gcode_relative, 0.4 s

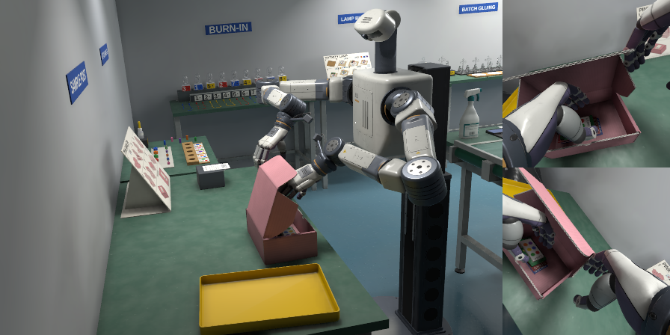R 463 16 1008, 3 1 -100, 91 41 3, 56, tips 15 11 124, 21 81 125, 4 82 126, -13 82 122, -27 85 109. L 442 146 948, 18 -42 -89, -98 -18 -11, 50, tips 15 -14 124, 21 -79 126, 4 -79 126, -12 -80 122, -28 -82 109. Base. Camera 815 1592 1544, -16 -94 -31, -98 19 -7

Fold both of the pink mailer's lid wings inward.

T1 M100 (index) 0.0 0.9 0.2
T2 G91 G1 X27.9 Y16.6 Z1.7 A4.4 B-0.6 C-15.4 S50.1
